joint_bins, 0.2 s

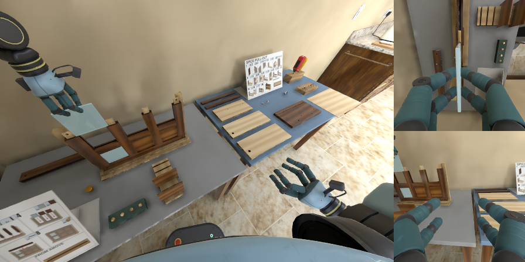R joints -44 120 -57 130 -102 -95 -107, 272 -340 1020, 89 44 -10, 44 -90 -7, 60, tips 19 -38 131, 19 38 131, -19 38 131, -19 -38 131. L joints 117 54 -105 79 103 -99 42, 528 347 1169, 2 1 -100, -95 -31 -2, 0, tips 19 6 130, 19 -9 130, -19 -8 130, -19 8 129. Torso joints 768. Base. Camera 129 -12 1463, 63 -10 -77, -16 -99 0

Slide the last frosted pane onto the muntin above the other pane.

128 128 128 128 128 128 128 138 128 128 128 128 128 128 128 128 128 128 128 128 127 129 127 129 128 130 128 0 128 128 128 128 128 128 128 128 128 128 128 128 128 128 128 128
